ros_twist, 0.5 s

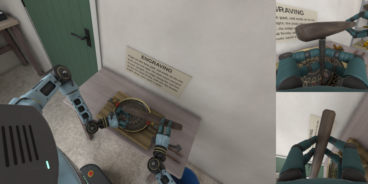R 559 -115 190, 91 41 0, 11 -25 -96, 18, tips 20 -14 130, 19 20 130, -19 12 128, -19 -23 133. L 483 71 121, 90 -43 0, -43 -90 0, 6, tips 19 11 108, 19 -11 107, -19 -11 107, -19 11 107. Base. Camera 159 -158 855, 52 34 -79, 68 -72 13

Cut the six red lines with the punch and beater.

right_twist: {linear: {x: -0.011, y: 0.011, z: 0.092}, angular: {x: 0.25, y: 0.10, z: 0.01}}
right_gripper: {position: 0.003}
right_thumb: {thumb_x: 0.000, thumb_y: 0.000, thumb_z: 0.000}
right_index: {index_x: 0.000, index_y: 0.000, index_z: -0.002}
right_middle: {middle_x: 0.000, middle_y: 0.000, middle_z: 0.001}
right_ring: {ring_x: 0.000, ring_y: 0.001, ring_z: -0.006}
left_twist: {linear: {x: -0.007, y: 0.007, z: 0.007}, angular: {x: 0.00, y: 0.00, z: 0.00}}
left_gripper: {position: 0.000}
left_thumb: {thumb_x: 0.000, thumb_y: 0.000, thumb_z: 0.000}
left_index: {index_x: 0.000, index_y: 0.000, index_z: 0.000}
left_middle: {middle_x: 0.000, middle_y: 0.000, middle_z: 0.000}
left_ring: {ring_x: 0.000, ring_y: 0.000, ring_z: 0.000}
cmd_vel: {linear: {x: 0.000, y: 0.000}, angular: {z: 0.000}}
